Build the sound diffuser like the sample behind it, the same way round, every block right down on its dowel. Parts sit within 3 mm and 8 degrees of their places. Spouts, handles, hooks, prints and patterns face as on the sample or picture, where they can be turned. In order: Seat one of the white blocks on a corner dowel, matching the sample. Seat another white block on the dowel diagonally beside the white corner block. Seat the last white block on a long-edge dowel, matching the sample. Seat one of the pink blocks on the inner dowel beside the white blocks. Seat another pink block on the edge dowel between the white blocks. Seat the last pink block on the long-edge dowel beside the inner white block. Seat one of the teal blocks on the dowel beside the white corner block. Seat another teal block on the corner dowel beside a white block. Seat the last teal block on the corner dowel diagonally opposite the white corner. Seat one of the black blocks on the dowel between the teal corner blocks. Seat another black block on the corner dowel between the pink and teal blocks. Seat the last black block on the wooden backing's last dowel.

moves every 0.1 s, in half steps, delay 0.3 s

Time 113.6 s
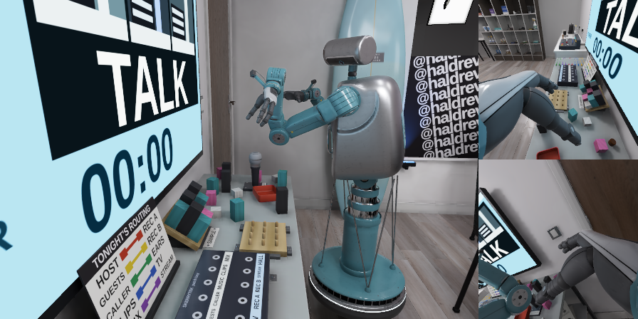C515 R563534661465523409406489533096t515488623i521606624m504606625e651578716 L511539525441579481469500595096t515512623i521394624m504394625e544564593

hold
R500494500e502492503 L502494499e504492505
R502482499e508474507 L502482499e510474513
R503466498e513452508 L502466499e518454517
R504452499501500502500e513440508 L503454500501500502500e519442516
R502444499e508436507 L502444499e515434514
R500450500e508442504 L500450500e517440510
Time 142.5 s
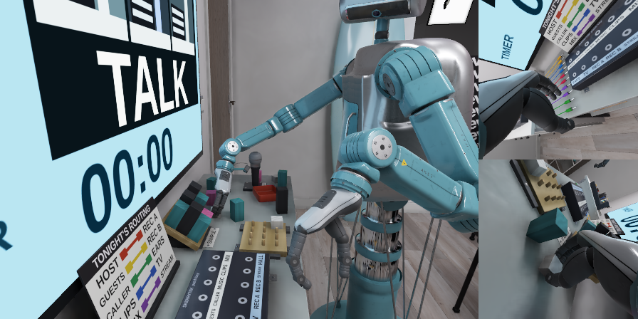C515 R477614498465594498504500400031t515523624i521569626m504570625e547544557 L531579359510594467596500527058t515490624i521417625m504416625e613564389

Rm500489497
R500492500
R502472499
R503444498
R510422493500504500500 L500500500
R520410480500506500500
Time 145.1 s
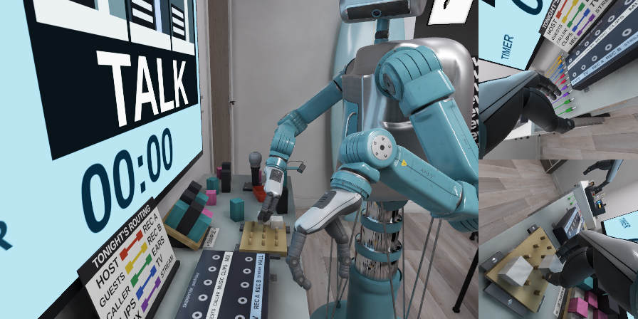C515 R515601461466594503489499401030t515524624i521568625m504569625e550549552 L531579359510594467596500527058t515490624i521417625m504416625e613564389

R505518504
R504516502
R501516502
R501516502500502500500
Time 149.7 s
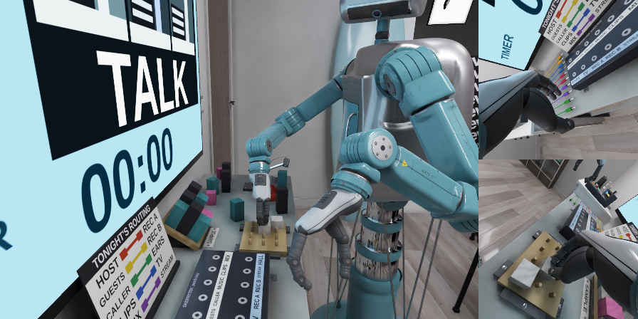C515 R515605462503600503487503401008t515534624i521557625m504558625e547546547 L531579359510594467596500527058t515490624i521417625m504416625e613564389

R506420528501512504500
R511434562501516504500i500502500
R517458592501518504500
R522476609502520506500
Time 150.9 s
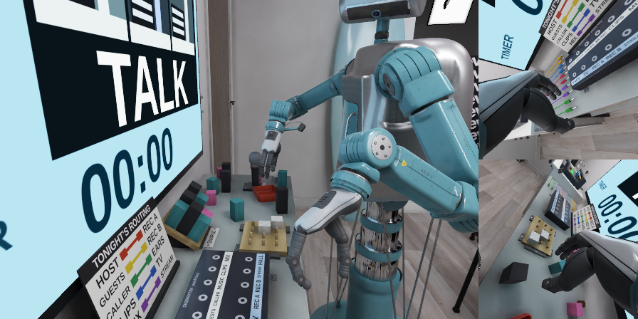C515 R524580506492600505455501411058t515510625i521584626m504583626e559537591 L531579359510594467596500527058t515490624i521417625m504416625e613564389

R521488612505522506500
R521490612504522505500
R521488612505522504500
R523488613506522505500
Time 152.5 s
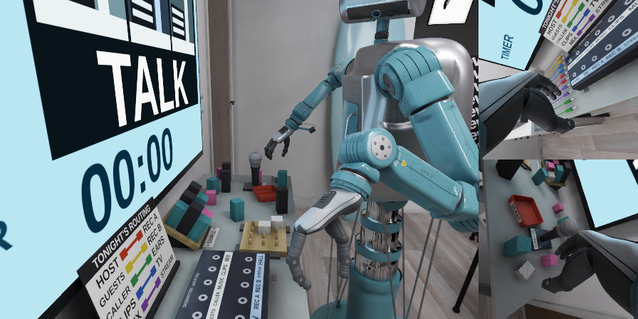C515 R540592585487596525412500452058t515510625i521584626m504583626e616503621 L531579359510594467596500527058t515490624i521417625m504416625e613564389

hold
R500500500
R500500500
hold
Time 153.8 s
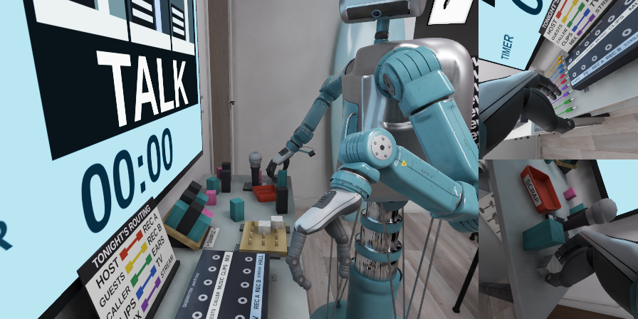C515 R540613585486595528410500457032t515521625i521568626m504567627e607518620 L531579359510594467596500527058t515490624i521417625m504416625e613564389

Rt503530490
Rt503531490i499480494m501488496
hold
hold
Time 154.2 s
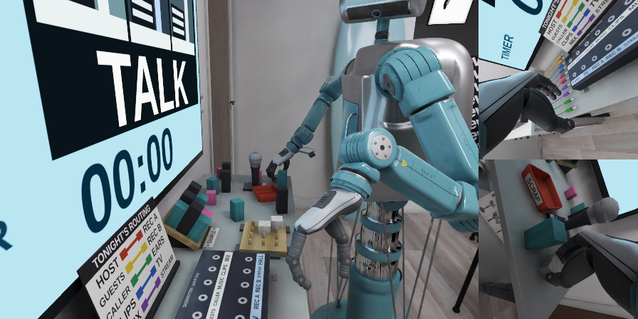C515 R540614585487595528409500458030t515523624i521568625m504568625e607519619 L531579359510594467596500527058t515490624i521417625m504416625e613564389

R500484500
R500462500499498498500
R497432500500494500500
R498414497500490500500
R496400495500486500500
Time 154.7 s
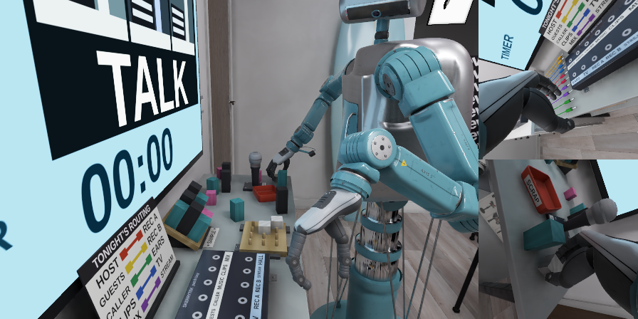C515 R540612585487595528409500457030t515523624i521568625m504568625e607518620 L531579359510594467596500527058t515490624i521417625m504416625e613564389

R491394492500484500500
R488392487500484500500
R481394482500484500500
R473400470500484500500
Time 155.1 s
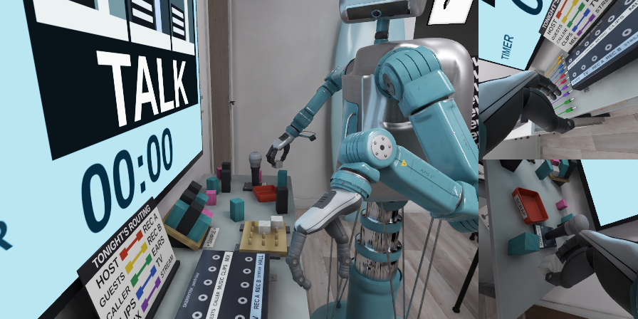C515 R540593584485595527413500450030t515523624i521568625m504568625e613507621 L531579359510594467596500527058t515490624i521417625m504416625e613564389

R465410456499484498500
R451436439499484498500
R442462423498484501500
R438488414498484501500e401562495
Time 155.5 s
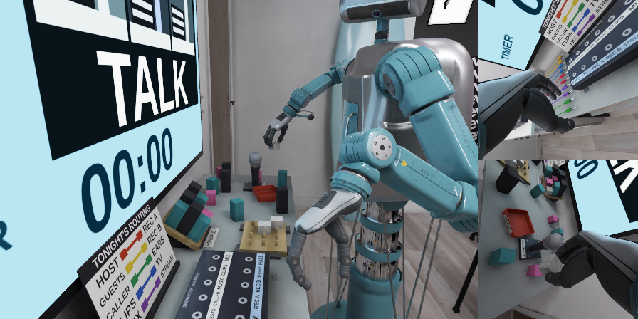C515 R535572579482595525419500441030t515523624i521568625m504568625e618499621 L531579359510594467596500527058t515490624i521417625m504416625e613564389

R440504410500484500500
R445512407500484500500
R451514405500484500500
R455512401498482501500
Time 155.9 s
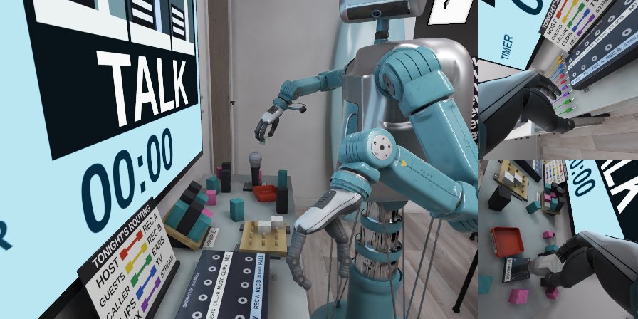C515 R525565565479595522426500433030t515523624i521568625m504568625e603509621 L531579359510594467596500527058t515490624i521417625m504416625e613564389

R460512397498482501500
R467514397500482500500
R473514395501482502500e417530437
R479512393501480502500
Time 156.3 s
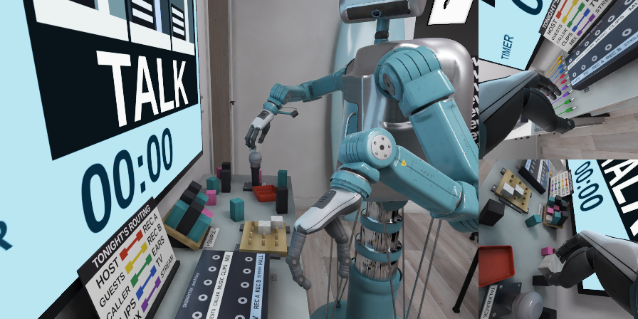C515 R512568543477595519436500423030t515523624i521568625m504568625e581521614 L531579359510594467596500527058t515490624i521417625m504416625e613564389

R487512392498480501500
R494514392498482501500
R501512392498482501500
R508512391500482500500
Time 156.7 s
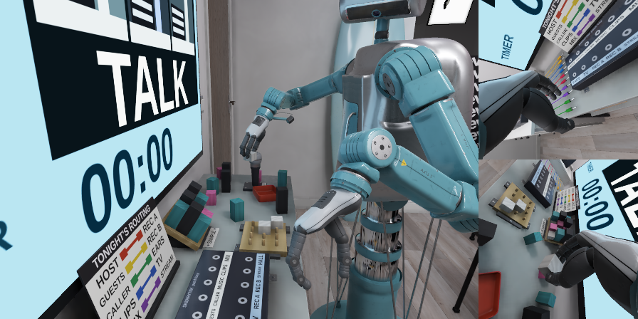C515 R507570520474595517447500415030t515523624i521568625m504568625e563528600 L531579359510594467596500527058t515490624i521417625m504416625e613564389

R514512392500482500500
R521512394500482500500
R526512395498484501500e468512421
R530512397498484501500
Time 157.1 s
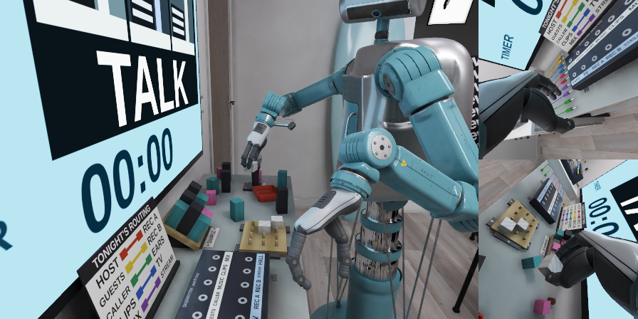C515 R507573497472595513458500409030t515523624i521568625m504568625e552533584 L531579359510594467596500527058t515490624i521417625m504416625e613564389

R536512398500484500500
R540518400500486500500
R543528405500486500500
R542548416497486500500
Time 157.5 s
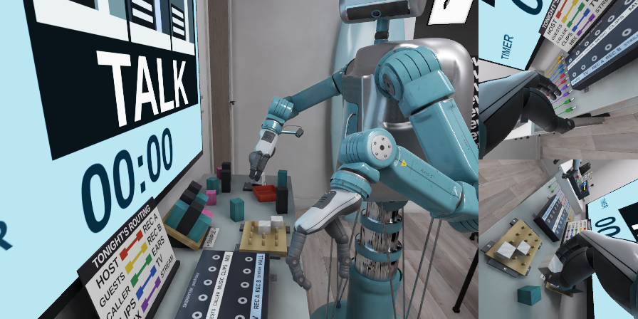C515 R512576475471595509470500405030t515523624i521568625m504568625e545536567 L531579359510594467596500527058t515490624i521417625m504416625e613564389

R537566430497486500500t504531489
R527578452498486501500
R517580472500488500500
R509570488500492500500
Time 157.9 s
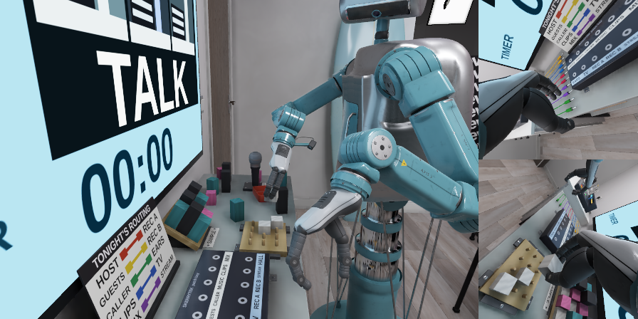C515 R521584456470595506479500402030t515523624i521568625m504568625e544541550 L531579359510594467596500527058t515490624i521417625m504416625e613564389

R504552495500494500500
R502526499
hold
hold
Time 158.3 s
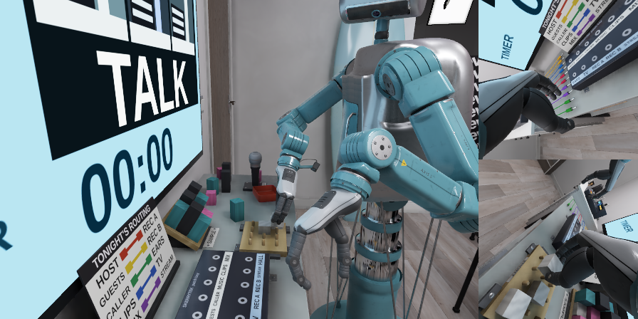C515 R524599451470595504487500401030t516523624i521568626m504568625e548547544 L531579359510594467596500527058t515490624i521417625m504416625e613564389

R498500501
hold
R498500501499496498500
R497498500496490495500
R497502500495488494500
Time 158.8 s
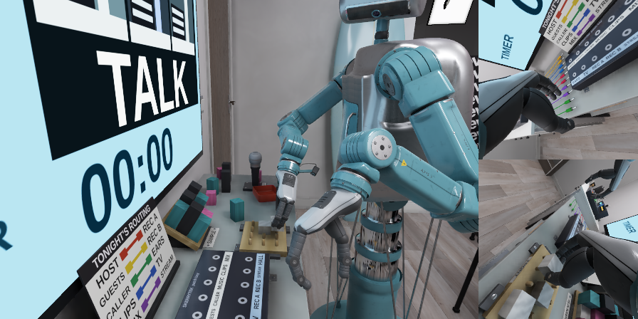C515 R524601450470595504488500401030t516523624i521568626m504568625e549548544 L531579359510594467596500527058t515490624i521417625m504416625e613564389

R498514501e495492504
R500520503
R498520504
R498518504
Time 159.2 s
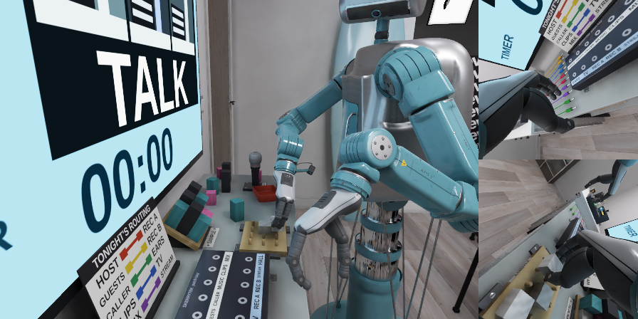C515 R524601450472596500494498400030t516523624i521568626m504568625e548547545 L531579359510594467596500527058t515490624i521417625m504416625e613564389

R497516502
R500514500500502500500
R501514502
R502516503502504499500
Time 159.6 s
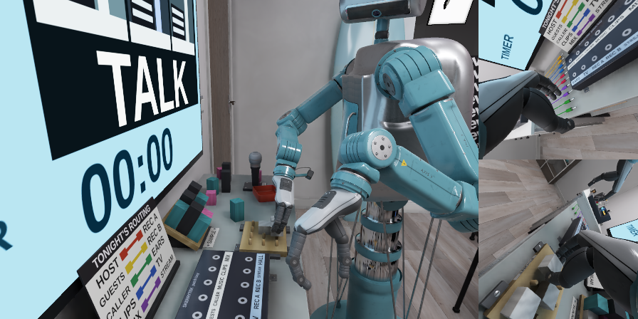C515 R523605451472596500494498400030t516523624i521568626m504568625e549548545 L531579359510594467596500527058t515490624i521417625m504416625e613564389

R502514503502502499500
hold
R501512504
hold
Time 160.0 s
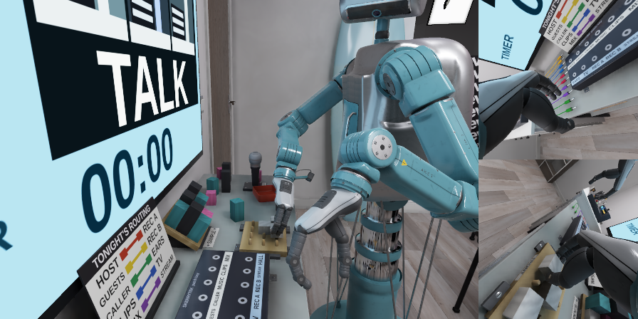C515 R524607451472596500492498400030t515523624i520568626m504568625e549549545 L531579359510594467596500527058t515490624i521417625m504416625e613564389

Rt502523493i500485495m500491497
R500508503t501508499i500495499m500497500
R500506503t500499500i500501500m500501500
R498504501500500500500t500499500i500501500m500501500
R498496501499500498500t500499500i500502500m500502500
R496472501500502490500t500498500i500502500m500502500
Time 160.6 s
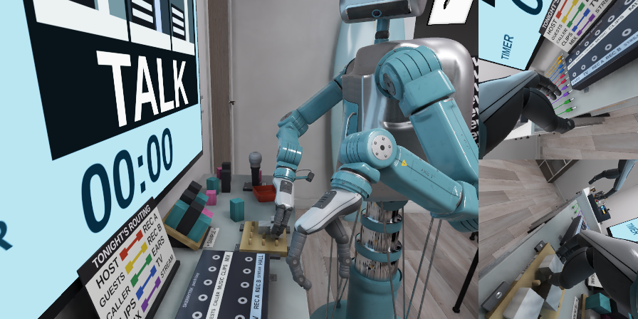C515 R524607451472596500493498400030t514523624i521568625m504568625e549549545 L531579359510594467596500527058t515490624i521417625m504416625e613564389

R493452500501504482500t500497500i500504500m500504500
R496462501501502484500
R500484500t501500500i500502500
hold
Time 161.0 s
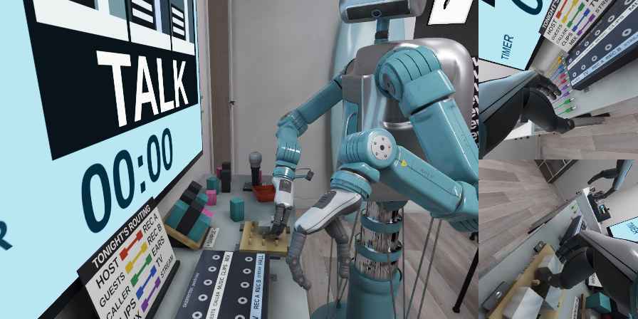C515 R523605451475597500492498400036t514520624i521571626m504571626e549548545 L531579359510594467596500527058t515490624i521417625m504416625e613564389

hold
Ri500499500m500500499
R499500498500500497500t500506500i500494500m500493499
R499500498501502494500t500511500i500488500m500488500
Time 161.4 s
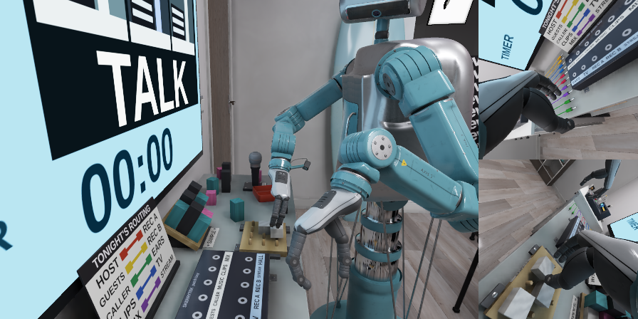C515 R523600451482598500491499400040t515519624i521574626m504574626e546545545 L531579359510594467596500527058t515490624i521417625m504416625e613564389

R497502500501502492500t500512500i500487500m500488500
R497502500500502490500t500511500i500488500m500489500
R497502500500502490500t500504500m500494500
R499502498500502490500t500504500m500496500
R500502500502500489500t500500499i500498499m500499499
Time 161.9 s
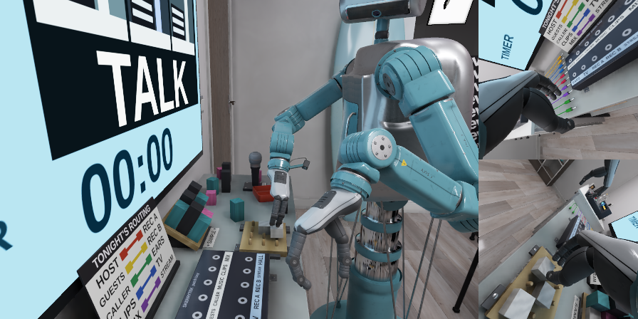C515 R523600451485599501490500401020t515529624i521564626m504564626e546544544 L531579359510594467596500527058t515490624i521417625m504416625e613564389

R498502501502500489500t500501499
R498502501500502490500
R497502500500502490500t500501500m500499500
R499502498500502490500
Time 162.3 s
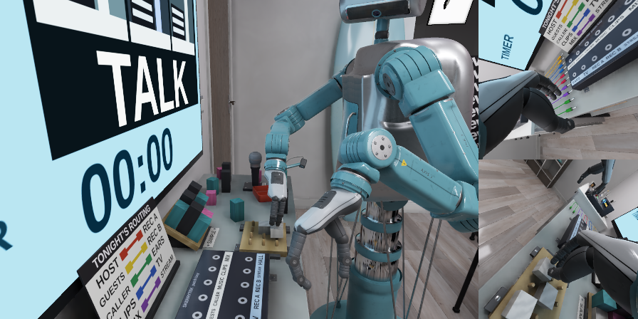C515 R523601451493600501489501401007t515534624i521556626m504557625e546544543 L531579359510594467596500527058t515490624i521417625m504416625e613564389

R499502498501502492500
R500504500500500493500
R500508503
R501520504502500499500
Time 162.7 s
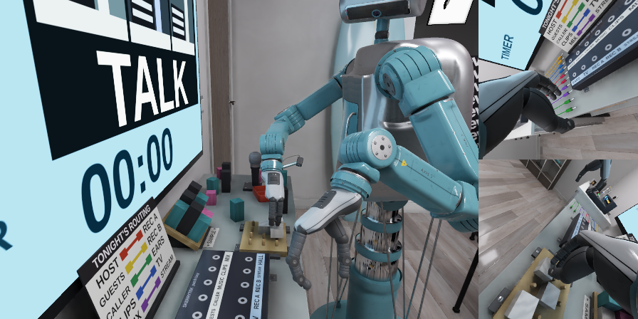C515 R523601451500600502488502401006t515535624i521556625m504557625e546543542 L531579359510594467596500527058t515490624i521417625m504416625e613564389

R502530506
R503540508
R503552510504500499500m500501501
R502552513
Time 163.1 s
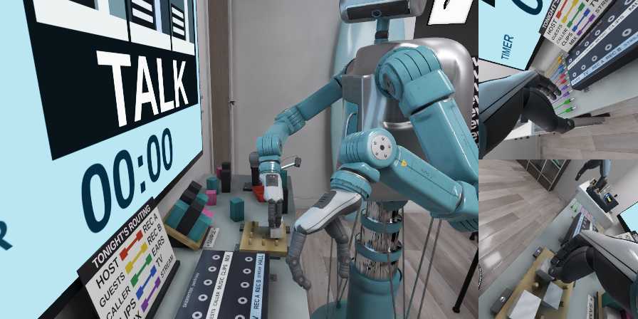C515 R523602451504600501488502401006t515535624i521555625m504556624e546544541 L531579359510594467596500527058t515490624i521417625m504416625e613564389

R502542513
R502540513
hold
hold
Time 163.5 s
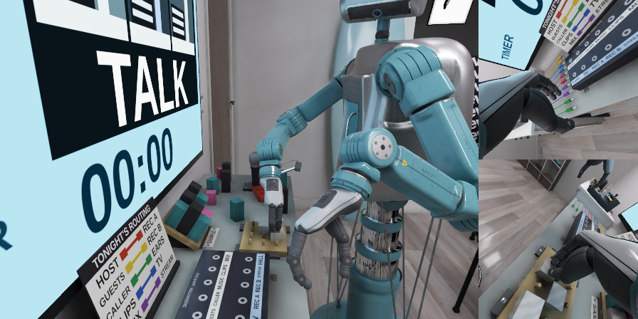C515 R523605451503600501488502401006t515534624i521554624m504555624e547545540 L531579359510594467596500527058t515490624i521417625m504416625e613564390

R500508507502500499500t500498501i501504501m500504501
R498478501500500500500t500489501i501514502m500513502e489486508
R496456501498500501500t500479501i500522501m500519501
R493448508498500504500t500479500i500523500m500519500
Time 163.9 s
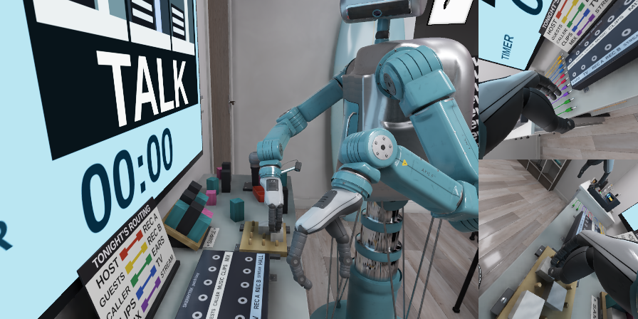C515 R523606451503600502488502401006t515535624i521555624m504556624e547545540 L531579359510594467596500527058t515490624i521417625m504416625e613564390

R478454531499498506500m500516499
R463458553502498509500
R449466571501496512500t500497500
R443476581501496512500m500501500
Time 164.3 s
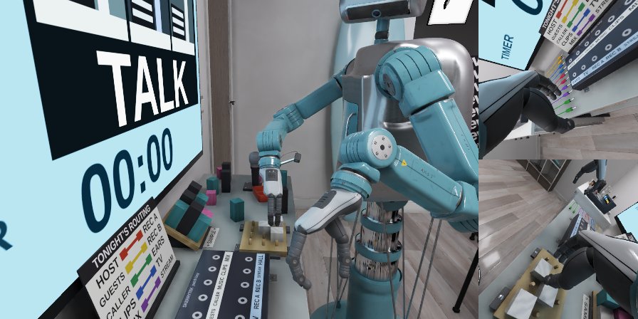C515 R522598452502600501488501401048t515515625i521579626m504577625e545542543 L531579359510594467596500527058t515490624i521417625m504416625e613564389

R438486587501496512500
R436494588501496512500
R438498587500496513500
R438498587501496514500
